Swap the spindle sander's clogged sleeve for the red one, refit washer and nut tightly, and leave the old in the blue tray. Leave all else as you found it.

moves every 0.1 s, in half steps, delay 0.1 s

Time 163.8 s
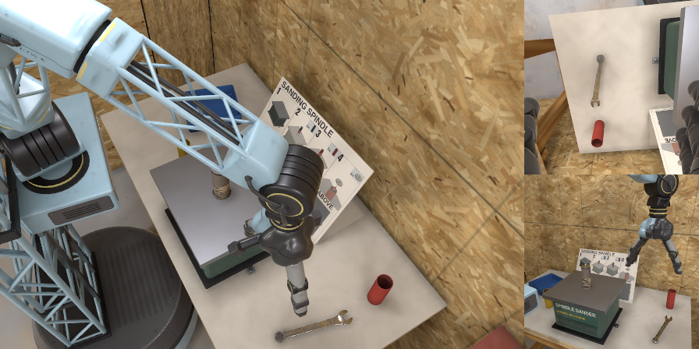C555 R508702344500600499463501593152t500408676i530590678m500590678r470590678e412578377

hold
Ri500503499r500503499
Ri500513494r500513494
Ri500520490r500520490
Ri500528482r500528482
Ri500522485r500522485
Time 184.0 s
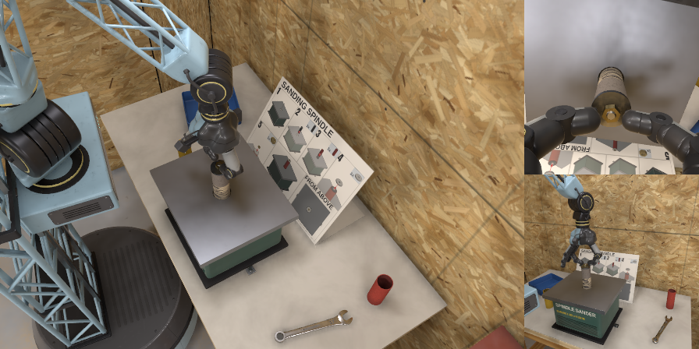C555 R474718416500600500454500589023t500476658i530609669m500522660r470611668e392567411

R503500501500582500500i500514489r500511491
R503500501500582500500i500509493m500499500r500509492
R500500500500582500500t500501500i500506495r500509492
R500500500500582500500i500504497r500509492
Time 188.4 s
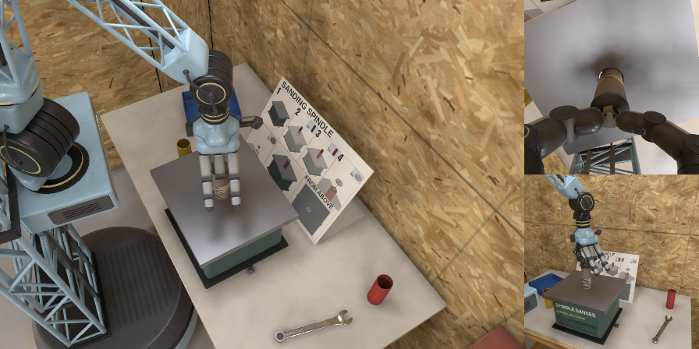C555 R474718415500600500526500404011t500480658i530616665m500514660r470616665e392567413

R502500499500420500500t500507497i500495504m500490495r500495504
R502500499500420500500i500492505r500493504
R500500500500420500500i500492505r500496503
R500500500500420500500i500494504r500496502
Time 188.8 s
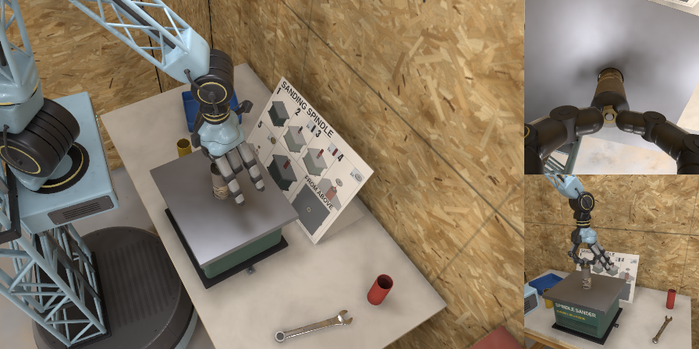C555 R475718415500600500577500436011t500480658i530607670m500514661r470608670e392567413

R500500500502420499500i500494503r500495503
R500500500502420499500r500497502
R500500500499420498500i500497501r500495503
R500500500499420498500i500496502
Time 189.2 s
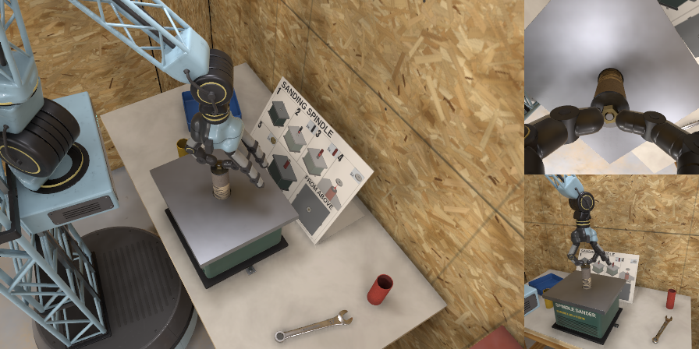C555 R475717415500600500600500491011t500480659i530601674m500514661r470605672e392567413

R500500500500420500500i500495502r500498501
R502500499500420500500r500499500
R502500499500418500500
R500502500500418500500t500507496i500498501m500491495r500498501
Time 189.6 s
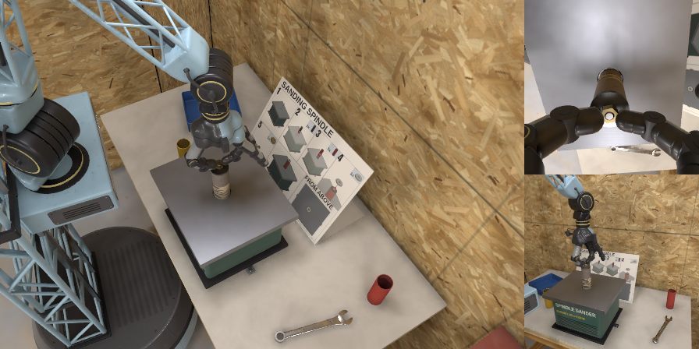C555 R475717416500600500587500550010t500480659i530596676m500514661r470602673e392567413

R500502500500420500500r500496502
R500500500500420500500
R500500500500420500500
R500500500500420500500
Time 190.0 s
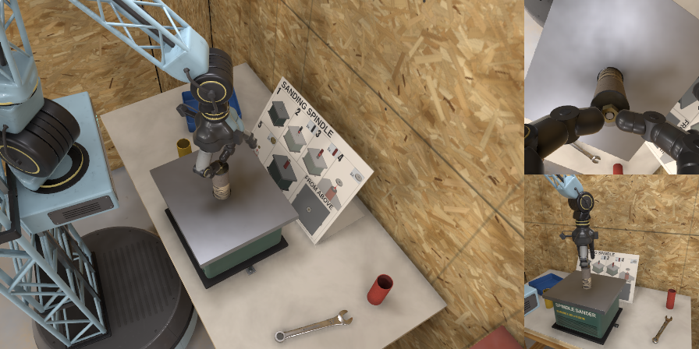C555 R475717416500600500542500591010t500480658i530595676m500514661r470598675e392567413

R499500498500420500500
R499500498500420500500r500498500
R499500498500420500500
R499500498500420500500
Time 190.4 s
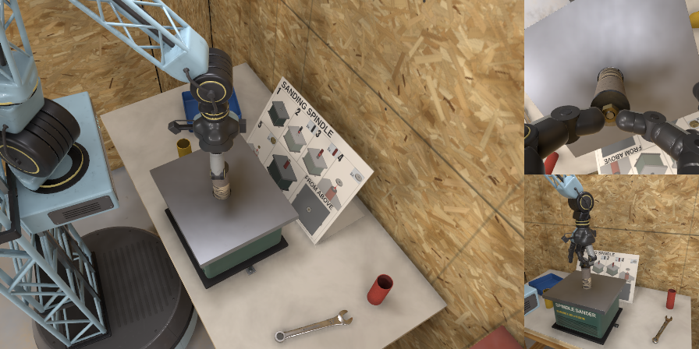C555 R474717416500600500483500599010t500481658i530595676m500514661r470596676e392567413

R499500498500420500500r500498501
R499500498500420500500
R499500498500418500500
R499500498500418500500
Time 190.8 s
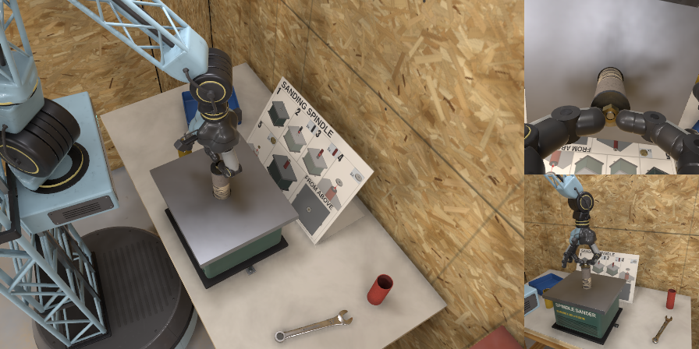C555 R474717416500600500424500565009t500482658i530595676m500514661r470594676e391567413

R499500498499420498500
R499500498501420497500
R501500497500436500500
R502500499500468500500
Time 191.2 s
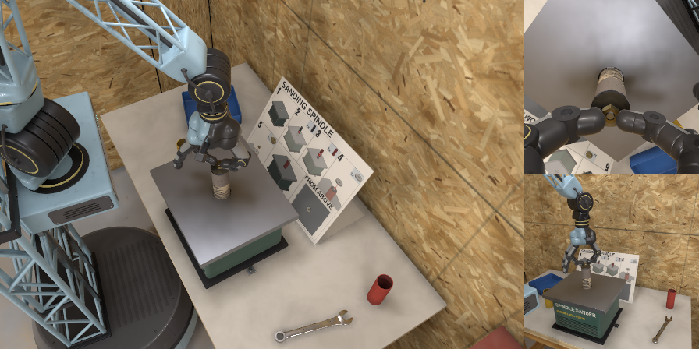C555 R474717415500600500402500522009t500482658i530595676m500514660r470594676e391567413

R502500499500492500500
hold
R500500500500500500500
hold
hold
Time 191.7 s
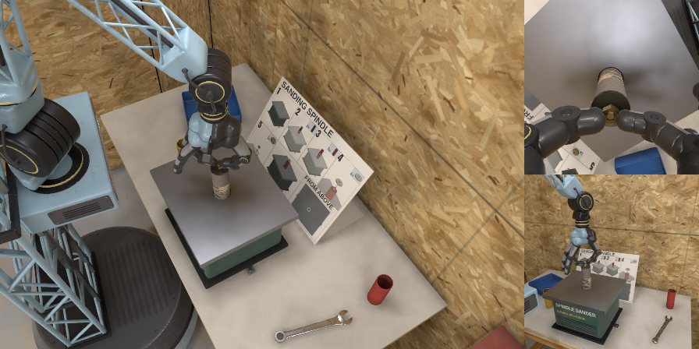C555 R474717415500600500402500518009t500482658i530595676m500514660r470594676e391567413

R502500499500502500500t500503499m500495498
R500500500500504500500t500501500m500499500
R500500500500506500500t500499500m500501500
R500500500500514500500
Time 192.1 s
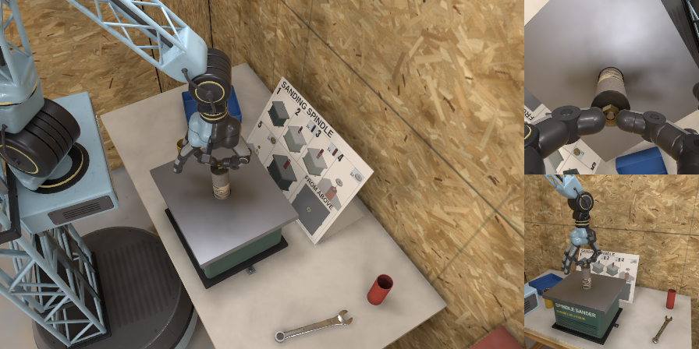C555 R474717415500600500402500520009t500482658i530595676m500514661r470594676e391567413

R500500500500540500500t500498500m500502500
R500500500500568500500t500498500i500502499m500502500r500502499
R501500502500582500500t500495500i500515492m500506500r500515492
R501500502500582500500t500496500i500517491r500520489
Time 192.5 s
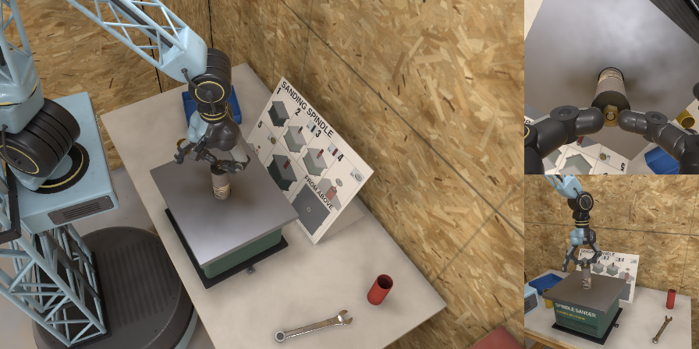C555 R474717416500600500420500560014t500479658i530598675m500517661r470597675e391567413

R503500501500582500500i500520488r500522486
R502500499500582500500i500516489r500516489
R500500500501582502500i500512491r500511491
R500500500501582502500i500508493r500507494
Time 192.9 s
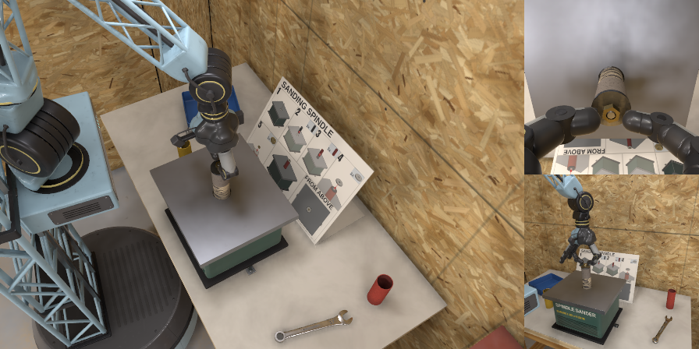C555 R474717416500600500470500595021t500477658i530620661m500521661r470621661e391567413

R502500499500582500500
R502500499500582500500i500503497
R500500500500582500500i500504496
R501500502500582500500
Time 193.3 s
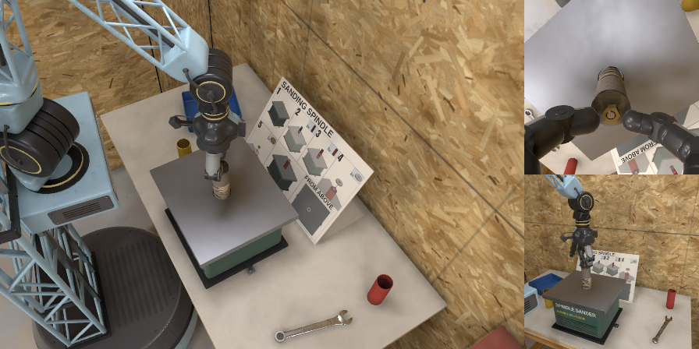C555 R475717416500600500531500595022t500476658i530622660m500521661r470624657e391567413

R500500500500582500500
R502500499500582500500
R502500499501582502500
R500500500501580502500
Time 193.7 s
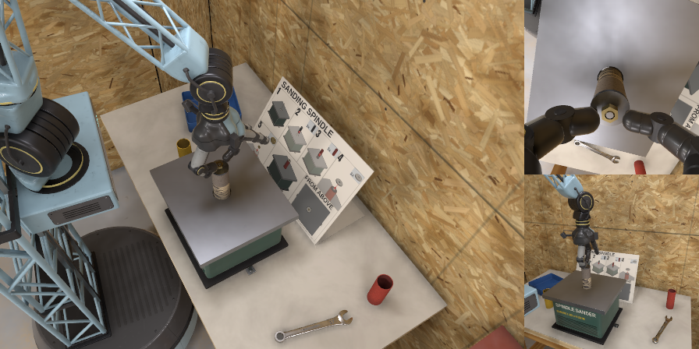C555 R475717416500600500581500559022t500476658i530622660m500521661r470624657e392567413

R499500498500580500500
R499500498500582500500
R500500500500582500500
R502500499500582500500
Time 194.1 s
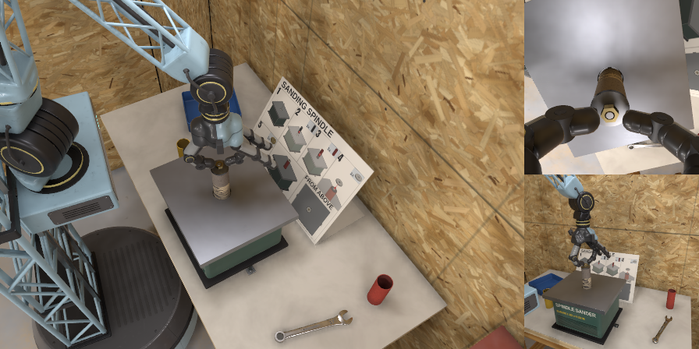C555 R475717415500600500600500501022t500476658i530622660m500521661r470624657e392567414

R499500498500582500500
R499500498500582500500
R500500500500582500500
R500500500500582500500
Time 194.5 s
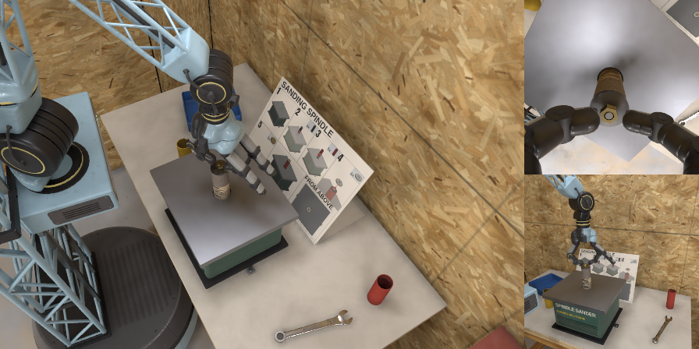C555 R475717415500600500582500442022t500476658i530622660m500521661r470624657e392567414

R499500498500582500500
R499500498500582500500
R498500501500580500500
R498500501500580500500
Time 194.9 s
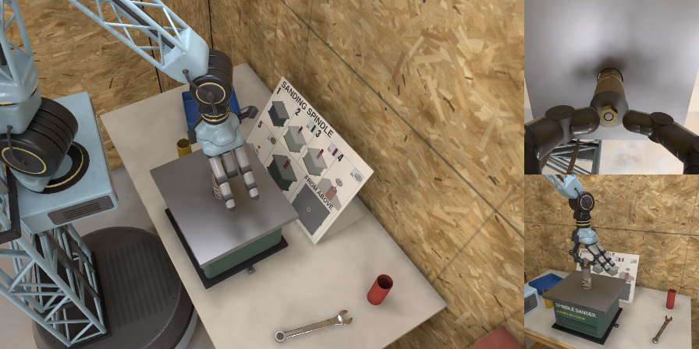C555 R475717415500600500533500406022t500476658i530622660m500521661r470624657e391567414

R500500500500582500500
R500500500500582500500
R498500501501582502500
R497498499501582502500
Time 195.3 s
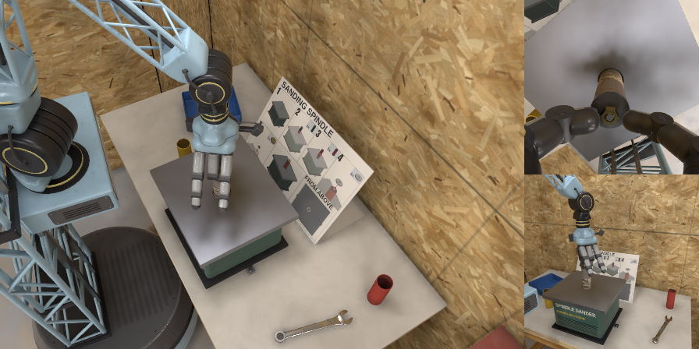C555 R474717415500600500464500407022t500476658i530622660m500521661r470624657e391567414

R500500500500582500500
R500500500500566500500
R500500500500534500500
R500500500
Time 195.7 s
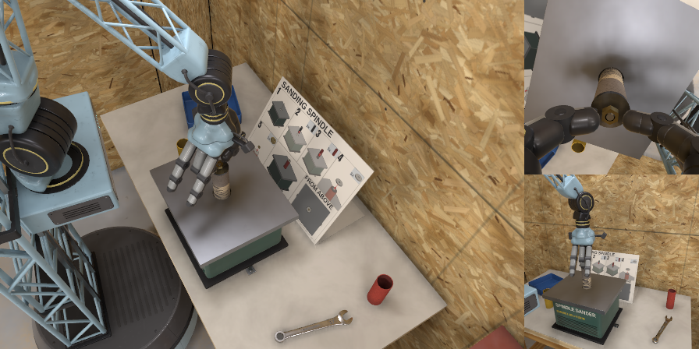C555 R474717415500600500432500427022t500476658i530622660m500521661r470624657e391567414

hold
hold
R500500500500498500500t500503500i500503497m500496500
R500500500500496500500t500505500m500494500
R500500500500496500500t500505500
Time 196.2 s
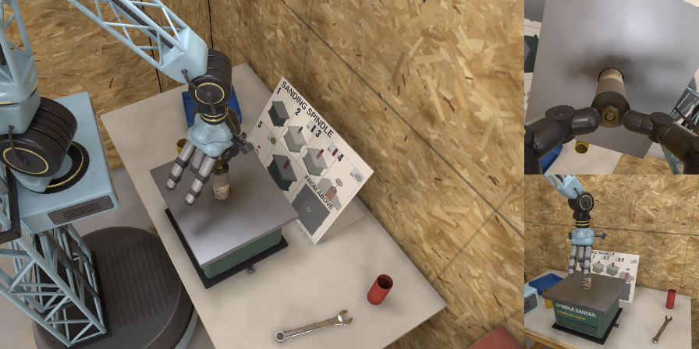C555 R474718415500600500432500426019t500477658i530622660m500520661r470624657e391567414

R500500500500494500500t500504500m500494499
R500500500500486500500t500504500m500494499
R500500500500474500500m500494500
R502500499500452500500t500500499m500498499
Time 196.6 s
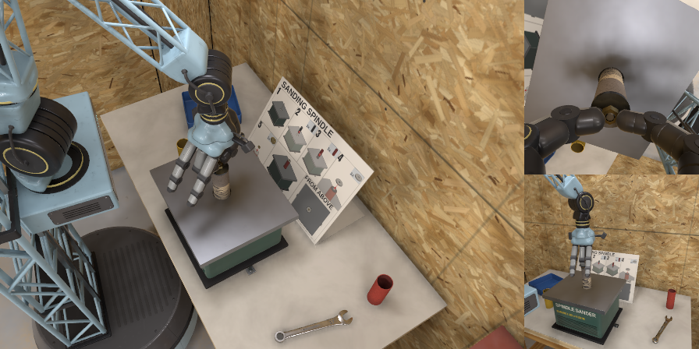C555 R474717415500600500439500421010t500481659i530621660m500514661r470624657e391567414

R502500499500430500500t500502498i500501499m500495497r500497503
R502502499500420500500i500499501r500494505
R500500500500420500500t500504498i500497502m500494497r500493506
R500500500500420500500t500505498i500496503m500493497r500492506
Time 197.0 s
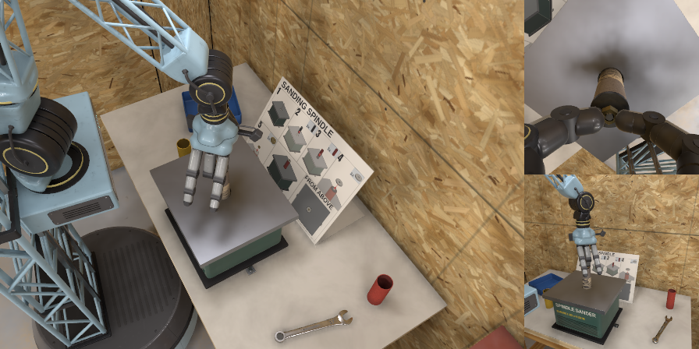C555 R474717415500600500486500401010t500481658i530619662m500513660r470620660e392567414

R500500500500420500500t500506497i500495504r500492506
R500500500500420500500i500492506m500492496r500492506
R500500500500420500500i500492506m500491496r500492505
R500500500500420500500t500507496i500495504m500491495r500492505
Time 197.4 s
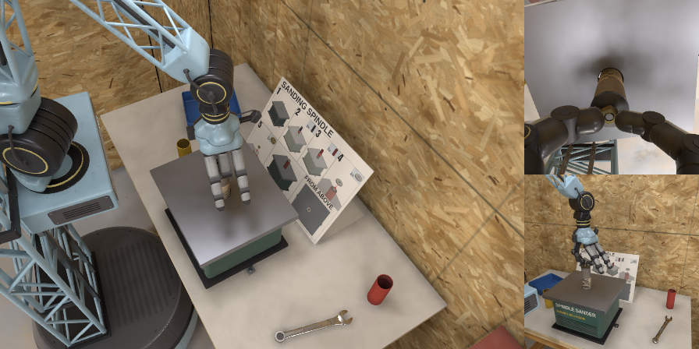C555 R475717415500600500545500411009t500481658i530613667m500513660r470611667e392567414

R500500500502420499500i500496503r500492505
R500500500502420499500i500498501r500492505
R500500500499420498500r500492504
R500500500499420498500
